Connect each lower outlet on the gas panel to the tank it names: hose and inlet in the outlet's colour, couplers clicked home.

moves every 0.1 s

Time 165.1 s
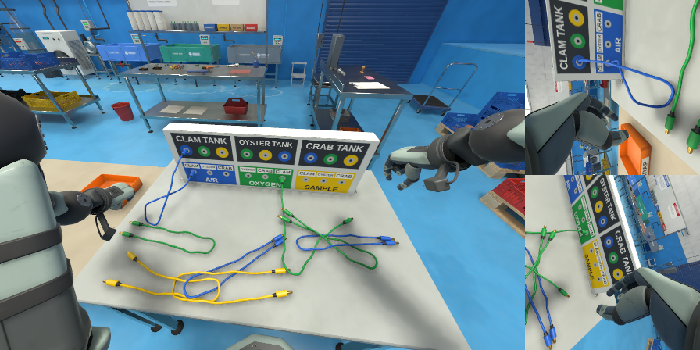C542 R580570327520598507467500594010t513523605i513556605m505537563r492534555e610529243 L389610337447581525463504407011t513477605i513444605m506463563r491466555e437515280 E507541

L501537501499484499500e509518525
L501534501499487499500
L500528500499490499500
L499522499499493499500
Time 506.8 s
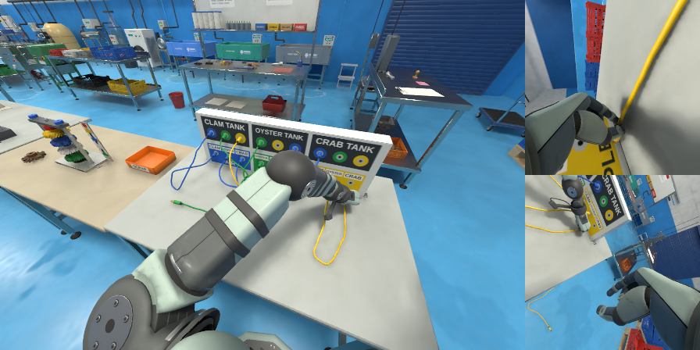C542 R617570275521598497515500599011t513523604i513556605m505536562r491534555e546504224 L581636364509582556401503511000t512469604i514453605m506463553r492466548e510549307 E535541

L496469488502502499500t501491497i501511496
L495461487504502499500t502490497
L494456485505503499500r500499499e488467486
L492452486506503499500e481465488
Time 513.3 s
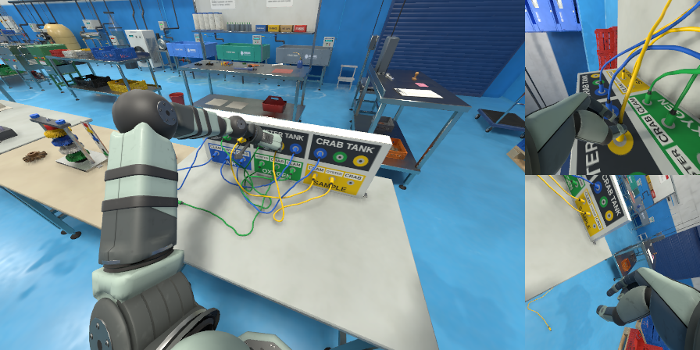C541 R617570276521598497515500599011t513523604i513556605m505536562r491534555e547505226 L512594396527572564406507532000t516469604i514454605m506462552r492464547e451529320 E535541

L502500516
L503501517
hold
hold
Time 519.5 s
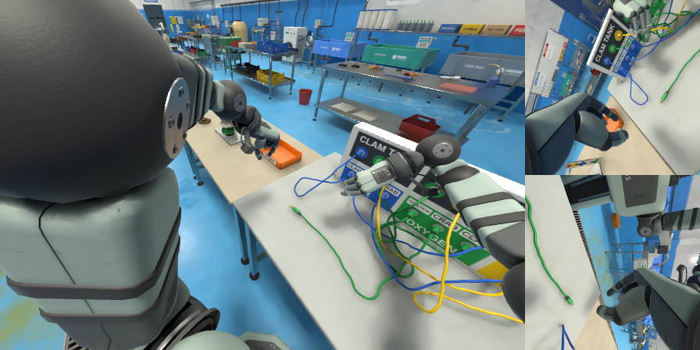C542 R561587335469583547414496450011t513523604i513556605m505536562r491534555e587557261 L501571353490598518414500448011t513477604i513444605m506464563r492466556e480504267 E535541

B501519548
B500515538
B500510526
B500506515
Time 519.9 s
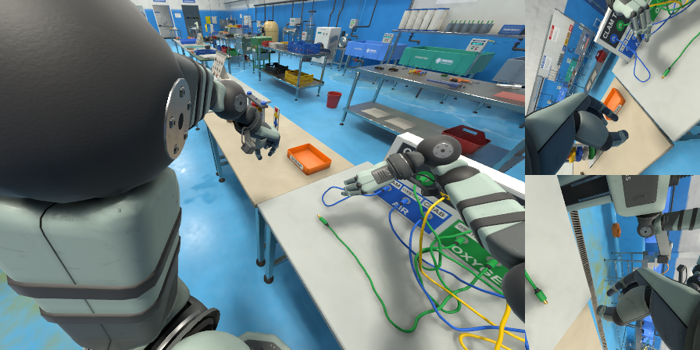C542 R561587335470583547413496450011t513523604i513556605m505536562r491534555e587557261 L501571353490598518414500448011t513477604i513444605m506464563r492466556e480504267 E535541

hold
hold
hold
hold
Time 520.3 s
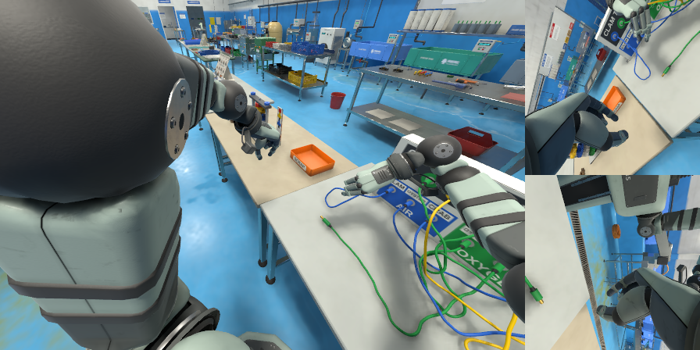C542 R561587335469583547413496450011t513523604i513556605m505536562r491534555e586558262 L501571353489598518414500449011t513477604i513444605m506464563r492466556e479504268 E535541

hold
R499504499
R500510499
R500520499
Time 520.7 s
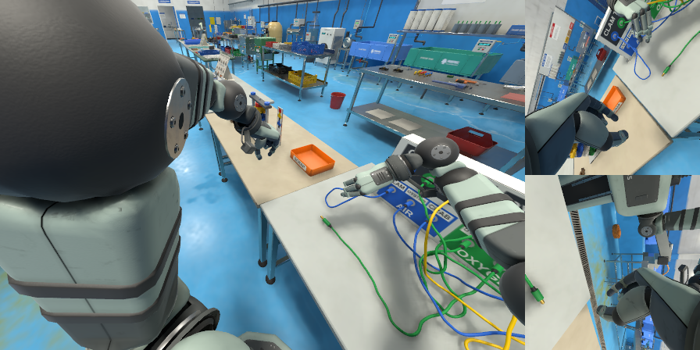C542 R561589336469583547413496450011t513523604i513556605m505536562r491534555e586559262 L501571353490598518414500448011t513477604i513444605m506464563r492466556e479504268 E535541

R500531500
R500543500
R500550501
R499551501500499500500
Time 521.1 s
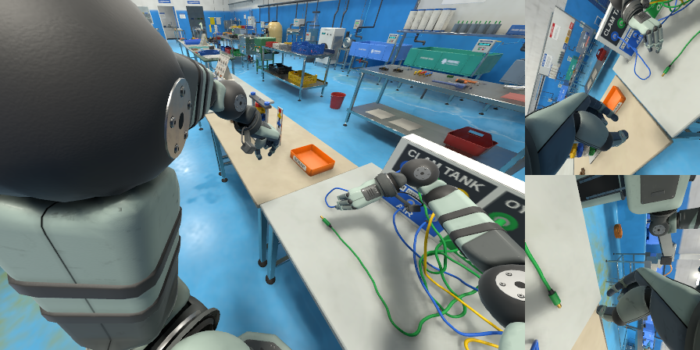C542 R561607337469583547413496450011t513523604i513556605m505536562r491534555e586566264 L501571353490598518414500448011t513477604i513444605m506464563r492466556e479504268 E535541

R500547501
R500536500
R499527499
R499515498
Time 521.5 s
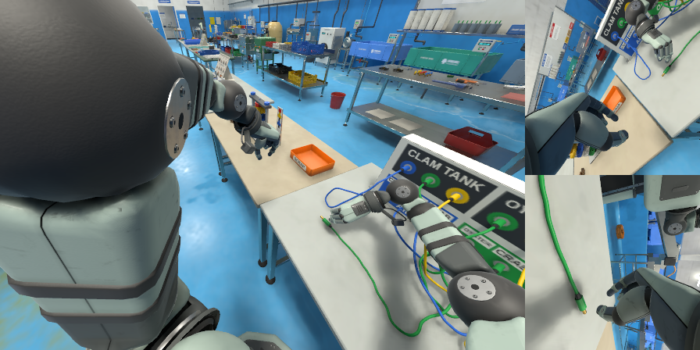C542 R561623337469583547414496449011t513523604i513556605m505536562r491534555e584577265 L501571353490598518414500448011t513477604i513444605m506464563r492466556e479504268 E535541

R499508498
R500503498
hold
hold
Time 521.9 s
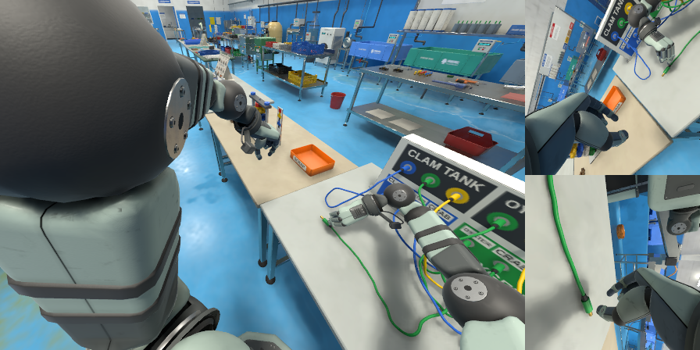C542 R561626337469583547414497449011t513523604i513556605m505536562r491534555e584578266 L501571353490598518414500448011t513477604i513444605m506464563r492466556e479504268 E535541

hold
hold
hold
R500498498
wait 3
R500503498501501500500
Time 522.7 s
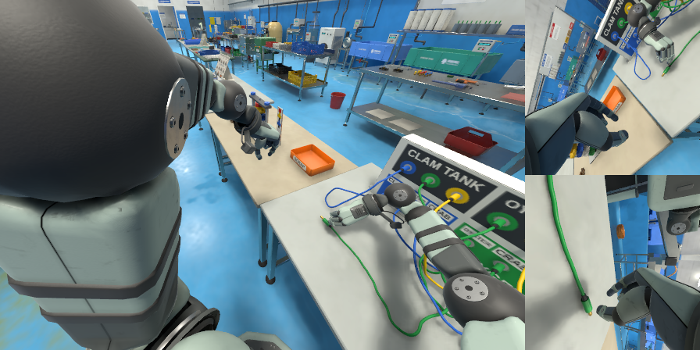C542 R562626337469583547414497449011t513523604i513556605m505536562r491534555e584578266 L501571353490598518414500448011t513477604i513444605m506464563r492466556e479504268 E535541

R501508498501502500500
R502515498501502501500e499515500
R502518498501502501500e498518499
R501518498
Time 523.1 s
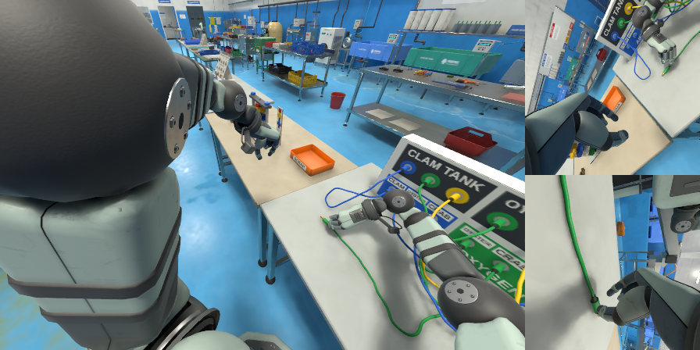C542 R563631337470582549412496452011t513523604i513556605m505536562r491534555e584583265 L501571353490598518414500448011t513477604i513444605m506464563r492466556e479504268 E535541

R500514498500501500500
R499509498
R499505498
hold
